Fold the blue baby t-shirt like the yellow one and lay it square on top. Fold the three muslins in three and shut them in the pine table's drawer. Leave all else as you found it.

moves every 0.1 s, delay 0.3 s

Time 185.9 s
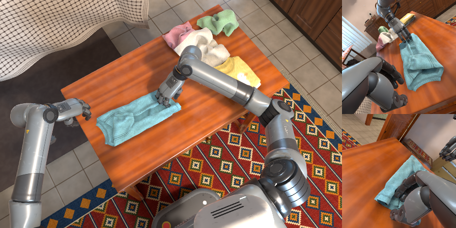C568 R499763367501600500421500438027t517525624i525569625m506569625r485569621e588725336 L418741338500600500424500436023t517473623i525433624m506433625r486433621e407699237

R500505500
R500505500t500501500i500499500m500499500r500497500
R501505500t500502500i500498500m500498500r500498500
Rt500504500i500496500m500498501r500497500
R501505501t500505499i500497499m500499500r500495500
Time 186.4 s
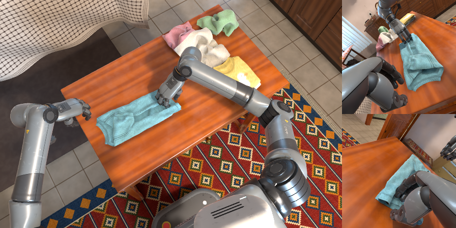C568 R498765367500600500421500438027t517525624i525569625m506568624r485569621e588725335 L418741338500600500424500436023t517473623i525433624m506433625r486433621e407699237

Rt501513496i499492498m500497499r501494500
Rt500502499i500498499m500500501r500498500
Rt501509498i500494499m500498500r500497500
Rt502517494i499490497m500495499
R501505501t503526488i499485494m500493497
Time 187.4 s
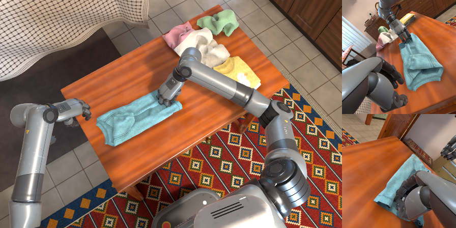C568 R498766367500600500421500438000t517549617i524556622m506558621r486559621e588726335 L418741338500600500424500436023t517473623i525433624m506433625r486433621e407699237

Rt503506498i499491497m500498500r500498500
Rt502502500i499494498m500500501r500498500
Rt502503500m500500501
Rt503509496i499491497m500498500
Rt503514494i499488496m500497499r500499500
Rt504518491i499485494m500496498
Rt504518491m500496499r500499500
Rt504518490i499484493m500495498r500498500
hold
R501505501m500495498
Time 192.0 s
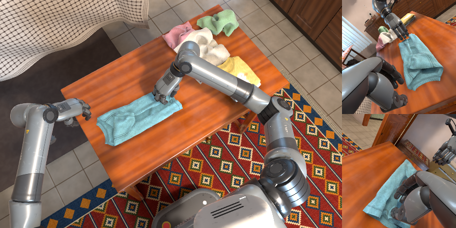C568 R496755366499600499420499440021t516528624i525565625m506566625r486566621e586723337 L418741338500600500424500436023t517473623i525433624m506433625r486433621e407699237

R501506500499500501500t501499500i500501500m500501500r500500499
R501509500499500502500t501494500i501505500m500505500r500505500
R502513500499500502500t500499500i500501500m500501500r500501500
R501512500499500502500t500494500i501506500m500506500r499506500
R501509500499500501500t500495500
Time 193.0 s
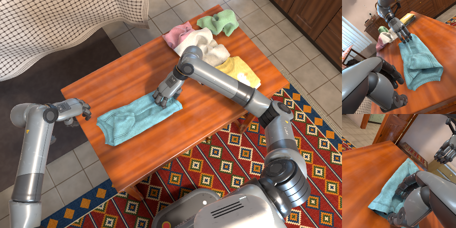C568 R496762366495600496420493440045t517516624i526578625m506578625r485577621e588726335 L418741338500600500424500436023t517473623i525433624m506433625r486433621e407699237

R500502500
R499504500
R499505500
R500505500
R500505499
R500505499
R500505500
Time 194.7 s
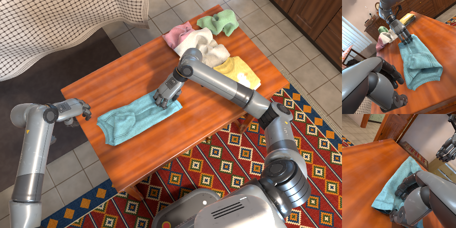C568 R496765366495600496420494440027t518528622i526570624m506573624r485573621e587727334 L418741338500600500424500436023t517473623i525433624m506433625r486433621e407699237

R501504501t499492503i500501501m500499500
R501505501t499492503i500502501m500499501r500496500
Rt499494502i500502501r500497500
Rt499494502i500503501m500500501r500497500
R501506501
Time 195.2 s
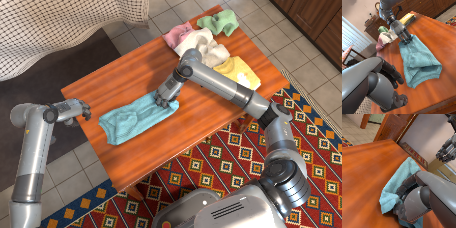C568 R496766366494600496421492440009t518539620i525562623m506566623r486564621e587728334 L418741338500600500424500436023t517473623i525433624m506433625r486433621e407699237

Rt500494501r500499500
Rt500491502i500505501m500503500r500504500
Rt500489502i501507501m500505500r499508500
R501506500t499489502i501507501r499508500
R501506500t499488502i501507501m500503501r499506500
Rt499491502i500503501m500500501r500500499
Rt500498501i500501500r500495500
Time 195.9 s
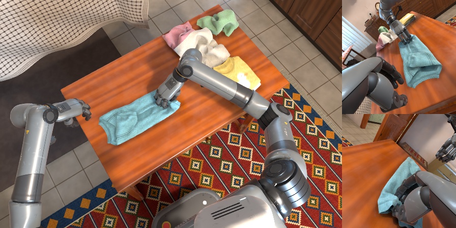C568 R496765366494600496421493440017t518533622i525565624m506568624r486565621e587728334 L418741338500600500424500436023t517473623i525433624m506433625r486433621e407699237

R502506501t500504500i500496500m500498500
Rt501510498i499493499m500497499
R501505501t501511497i499492498m500497498
R500505500t502518494i499488497m500494498r500498500
Rt502517494i499489497m500494498r500498500
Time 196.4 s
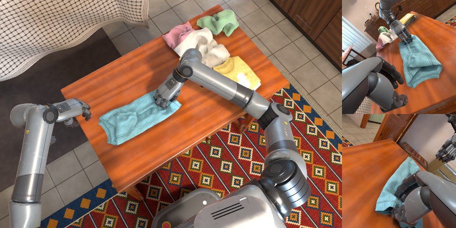C568 R496765366494600496420493440022t517531622i526569624m506569625r486566621e587728334 L418741338500600500424500436023t517473623i525433624m506433625r486433621e407699237

R501505500t502517492i499488496m500493498r500498500
Rt502515493m500494498r500497500
Rt502513494i499489497m500496499
Rt502512495r500497500
Rt503516492i499486496m500495499
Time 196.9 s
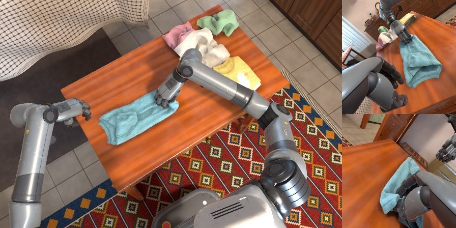C568 R496766366494600496421492440000t518546619i525561623m506562622r486563621e587728334 L418741338500600500424500436023t517473623i525433624m506433625r486433621e407699237

R501506501t503517492i499486495r500498500
Rt503518491i499485495m500494499r500498500
Rt503519491r500498500
Ri499484494m500494498
R501506500r500498500
Rt503520490i499483494m500494498r500498500
hold
R501505500
Rm500493497r500498500
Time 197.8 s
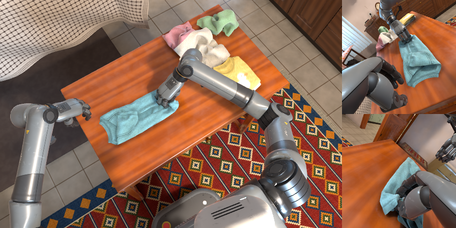C568 R496765366494600496421492440000t517547620i525560624m506559623r486558621e587728334 L418741338500600500424500436023t517473623i525433624m506433625r486433621e407699237

Rt504521489i499483493
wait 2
R500501500
hold
R498498500500500499500
R497492499501501498500
R496488497
R495485497501501499500
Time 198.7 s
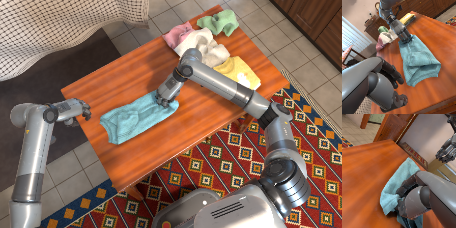C568 R496765366494600496420493440000t517547620i525560624m506559623r487556621e587728334 L418741338500600500424500436023t517473623i525433624m506433625r486433621e407699237

R493485496501501499500
R492485496501501498500
R491486495501501498500
R491486495501501498500
R490486494502501498500
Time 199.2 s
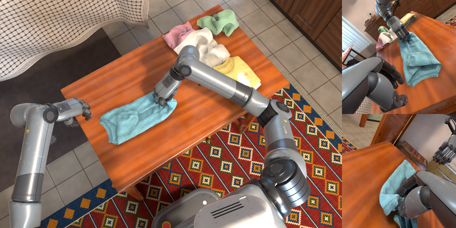C568 R493758365497600497419496441000t517547620i525560624m506559623r487556621e586725336 L418741338500600500424500436023t517473623i525433624m506433625r486433621e407699237

R489487493502501498500
R487488493502502498500
R487489493502502497500
R486490493501502497500
R486492492501502498500
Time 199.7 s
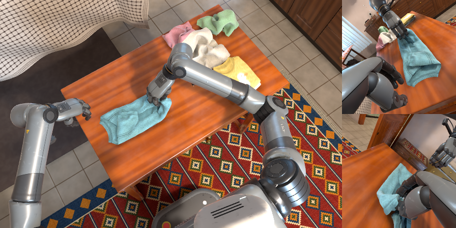C568 R488750362501600500418501443000t517547620i525560624m506559623r487556621e582723338 L418741338500600500424500436023t517473623i525433624m506433625r486433621e407699237

R486493492502502498500
R486494492502502498500
R485495491502502498500
R484496491502501498500
R484497491502501498500
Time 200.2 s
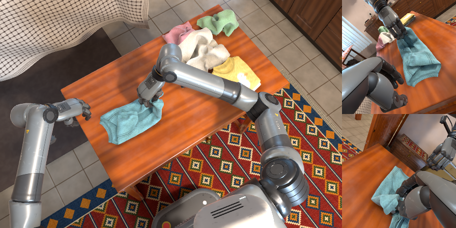C568 R481744358506600503416507446000t517547620i525560624m506559623r487556621e576720340 L418741338500600500424500436023t517473623i525433624m506433625r486433621e407699237

R484497491501502498500
R484498490501502498500
R483499491502502498500
R484501491502502498500
R484503491501502498500
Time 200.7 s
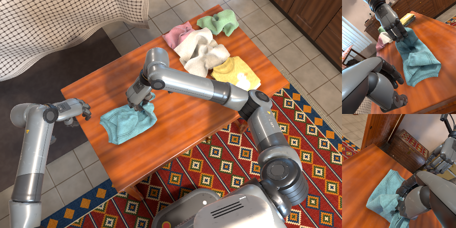C568 R472742353511599506415512449000t517547620i525560624m506559623r487556621e568718341 L418741338500600500424500436023t517473623i525433624m506433625r486433621e407699237

R484505490501502498500
R484506491502502498500
R485508491501502498500
R485508492501503498500
R485509492501503499500
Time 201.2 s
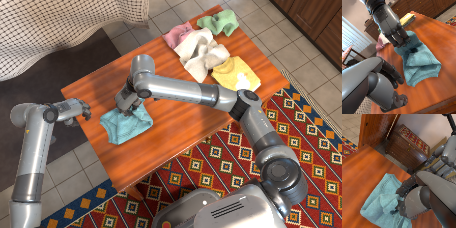C568 R463742348515599508414517453000t517547620i525560624m506559623r487556621e559716341 L418741338500600500424500436023t517473623i525433624m506433625r486433621e407699237

R486509492501502499500
R487510492501502498500
R487511493
R489512493501501499500
R490513494501501499500
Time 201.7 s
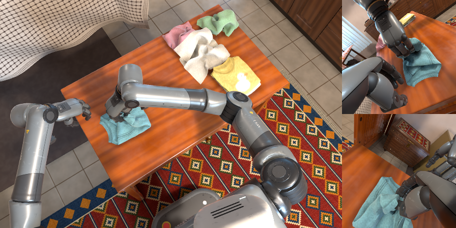C568 R455746344520598509412521457000t517547620i525560624m506559623r487556621e551716339 L418741338500600500424500436023t517473623i525433624m506433625r486433621e407699237

R491512495501501499500
R493510496
R495508497501501500500
R497506499
hold
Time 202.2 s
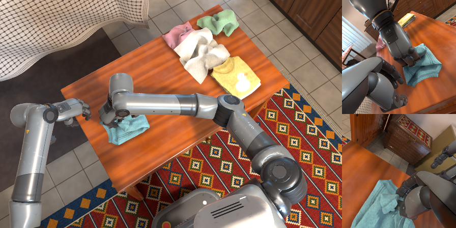C568 R449753340523597510412525460000t517547620i525560624m506559623r487556621e545717336 L418741338500600500424500436023t517473623i525433624m506433625r486433621e407699237

hold
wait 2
L499501499
R500501499t504519491i499483494 L498500498
Rt503516493i499485495m500494498 L498500498
Rt503511495i499488496m500495498 L497500498
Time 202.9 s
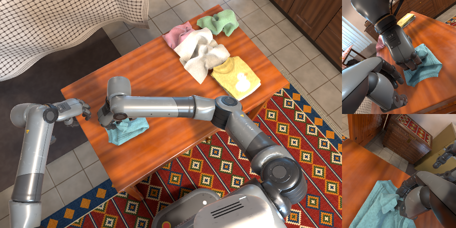C568 R448755340523597510412525461000t517547620i525560624m506559623r487556621e544717336 L418741338500600500424500436023t517473623i525433624m506433625r486433621e407699237

Rt502509496i499489496m500496498r500499500 L496500497500499500500
R500501499499500500500t502504498i499492497m500497499r500501500 L496500496
Rt501494501i500498499m500500501r500504500 L496500495500499500500
R499501499t500487503i500502500m500503501r499507500 L495499495500499500500
R499501500500500501500t500486504 L494499495500499500500
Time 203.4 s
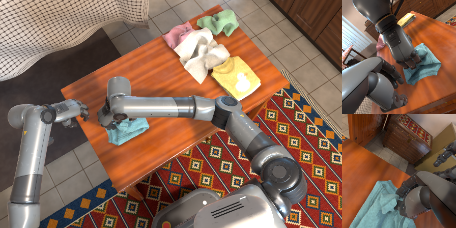C568 R448755339523597510412525461000t517546620i525560624m506559624r487555621e544717336 L416741337500600500424500435023t517473623i525433624m506433625r486433621e407699236

R499500500t500487502i500505501m500504500r500505500 L494499495500498500500
R499501499t500494501 L494499495
R498501498500500501500t500496500i500504500m500504500r500504500 L494499494500498500500
R498502499t500499500i500502500m500502500r500502500 L493499493500497500500t500501500i500499500r500499500
R498502499499500502500t500497500i500504500m500504500r500504500 L493499493500497500500
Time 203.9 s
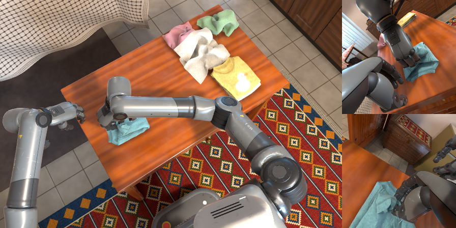C568 R447755339522597509411524460014t517532624i525562624m506562625r486562621e544717336 L413740334500600500426500433023t517473623i525433624m506433625r486433621e406698233

R497502498499500502500t500498500i500502500m500502500r500502500 L493498493500497500500m500499500
R497502498499500502500t500496500i500504500m500504500r500503500 L492498492500497500500
R497502498499500502500t500498500i500502500m500502500 L492498492500497500500
R497502498499500503500t500497500i500502500m500502500r500502500 L492498491500496500500
R496502498499500503500i500502500m500502500r500502500 L492498491500496500500t500501500i500499500r500499500
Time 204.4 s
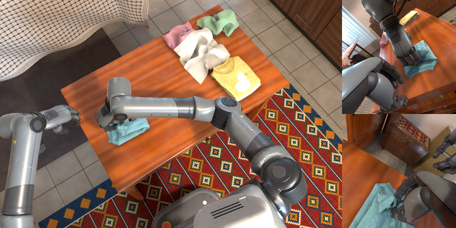C568 R446755338520598509411521460024t517527624i525567625m506567624r486567621e544718335 L409738331500600500429500430025t517474623i525432624m506433625r486432621e405697229

R495501497499500502500 L491498490500496500500
R493501496499500502500t500499500 L490498489500496500500m500499500
R491502496499500502500 L489498488500496500500
R490502495499500502500 L488498488500495500500t500501500i500499500m500499500r500499500
R489501494499500503500 L488498487499495500500m500499500
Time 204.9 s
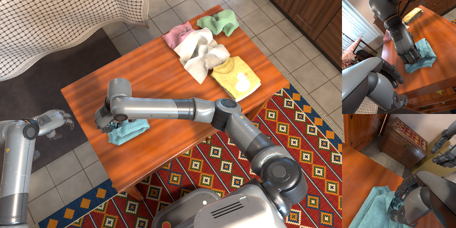C568 R443755337515599507410517460030t517524624i526570625m506570625r485570621e544719334 L405737326500600500434500425026t516475623i525432624m506432625r485431621e405695223

R488501493499500503500t500499500r500501500 L488498486499495500500e500489486
R488502494499500503500 L488497486500495500500
R489502494499500502500 L488497487500495500500t500501500m500499500r500499500
R490502494499500502500 L490498487500495500500
R491501495499500503500 L491498488500495500500
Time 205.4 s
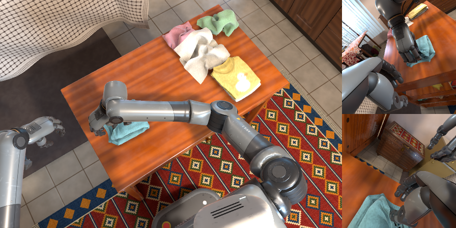C568 R437756334511599505409512459031t517523624i526571625m506571625r485571621e540719332 L398735319500600500441500419028t516475623i526431624m506431625r485430621e404692216

R493500496499500503500 L492498489500495500500
R495499498499501502500 L494498490500495500500
R496496498499501502500 L495497491500496500500
R496493497499502502500 L495498490500496500500
R496489497499503502500 L495498491500496500500
